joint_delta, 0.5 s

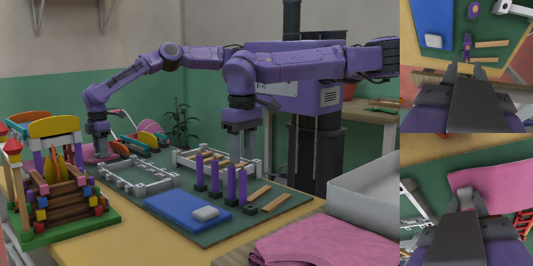R joints 101 28 37 46 -25 -78 25, 649 -365 42, 0 -1 -100, 2 -100 1, 35. L joints 104 53 76 95 -49 -104 -15, 535 261 151, 0 0 -100, -100 -1 0, 40. Torso joints 682. Base. Camera 1152 918 440, -58 -78 -25, -80 60 -3

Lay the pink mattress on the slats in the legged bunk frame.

R619535512627481447592493 L501500500500501499500500 B500500500
